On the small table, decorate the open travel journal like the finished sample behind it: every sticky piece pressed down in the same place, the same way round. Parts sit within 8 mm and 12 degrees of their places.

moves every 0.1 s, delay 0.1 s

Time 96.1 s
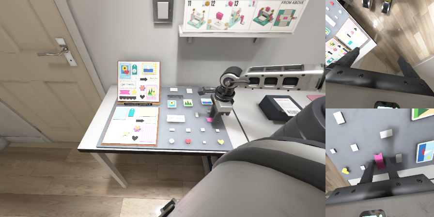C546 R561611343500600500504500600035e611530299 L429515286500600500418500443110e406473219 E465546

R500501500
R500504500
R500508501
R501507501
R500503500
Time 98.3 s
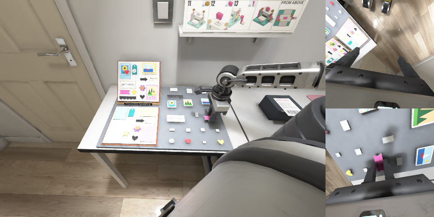C546 R555609342500600500504500600021e609529302 L429515286500600500418500443110e406473219 E465546

R443500491
R442500490
R442500490
R443500490e454499535
R444500490e449498532
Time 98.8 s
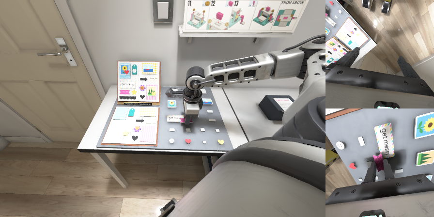C546 R526609338501600500503500600021e592530322 L429515286500600500418500443110e406473219 E465546

R443499491
R443500491
R443500490
R443500490
R443500490
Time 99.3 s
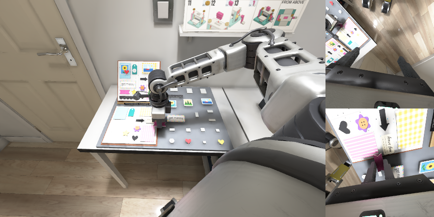C546 R495609333501600500504500600021e563530336 L429515286500600500418500443110e407473219 E465546

R443500491e443503503
R443499491e445500499
R443499491
R444500490
R453504491
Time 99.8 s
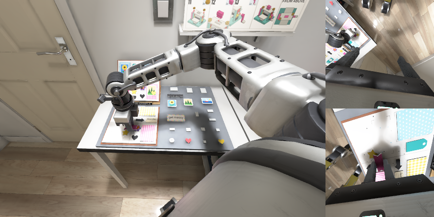C546 R465608328501600500504500600021e533531337 L429514286500600500418500443110e407472219 E465546

R465507494
R481505497
R493502499
hold
hold
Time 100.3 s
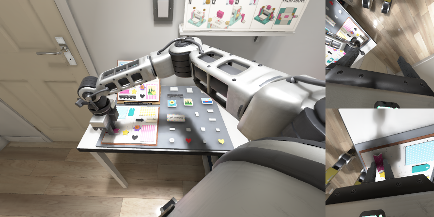C546 R449610325500600500504500600021e518534332 L429514286500600500418500443110e407472219 E465546

hold
hold
R501504501
R501508501
R501508500
R500504500500500500510
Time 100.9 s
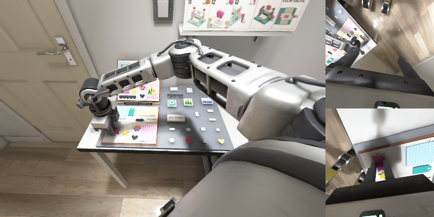C546 R449612325500600500504500600021e518535332 L429514286500600500418500443110e407472219 E465546

R500501500500500500506
hold
hold
hold
R500497500
R500493500
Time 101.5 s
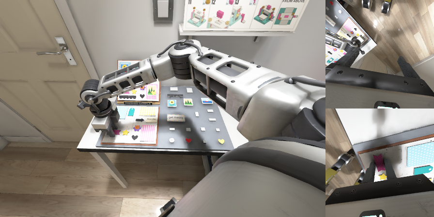C546 R449612325500600500504500600027e518536332 L429514286500600500418500443110e407472219 E465546

hold
R500498500
hold
R500500500500500500473
hold
hold
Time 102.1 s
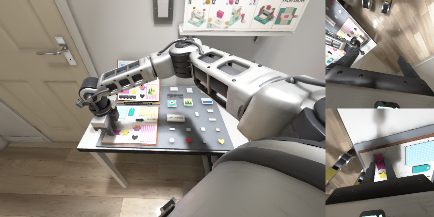C546 R449610325500600500504500600023e518535333 L429514286500600500418500443110e407472219 E465546

hold
R500503501
R500507500
R500508500
R500505500
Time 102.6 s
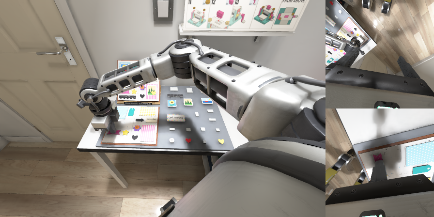C546 R449612325500600500504500600000e518535332 L429514286500600500418500443110e407472219 E465546

hold
hold
R500499500
R502494501500498500510
R512489505500492500509
R526488510500485500506
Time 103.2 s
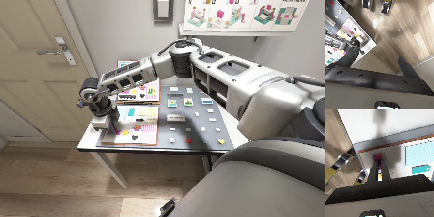C546 R450610326500600500501500600010e518535333 L429514286500600500418500443110e407472219 E465546

R540493516500481500500
R549498519500481500512
R553500520500481500500
R553500520500481500507
R553500521500481500500
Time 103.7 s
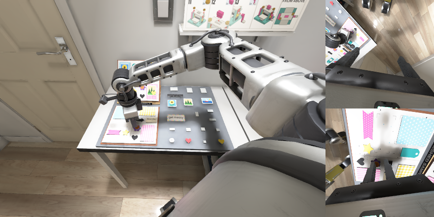C546 R474608334500600500468500595031e540531338 L429514286500600500418500443110e407472219 E465546

R553500521500481499508
R553500520499480499500e548494493
R553500520499480499507e546494490
R553500521500481500500e546496486
R553501522500481500508
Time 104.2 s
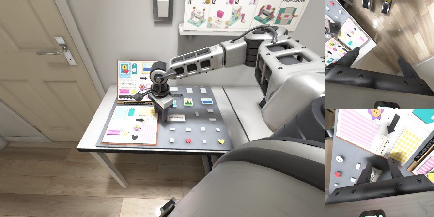C546 R502607345500600500437500577046e567528335 L429513286500600500418500443110e407472219 E465546

R552500523500481500500
R551501524500481499507
R550500526500480499500
R550500527500480500508
R550500528500480500500
